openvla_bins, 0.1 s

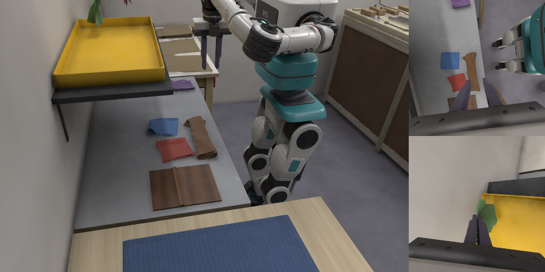R -413 -552 1249, -77 57 28, 62 57 54, 3. L 23 -260 1169, -2 79 61, 98 -11 17, 36. Base. Camera 756, 1 -83 -56

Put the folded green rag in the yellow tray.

123 131 129 128 128 128 1 128 128 128 128 128 128 72 128 128 128
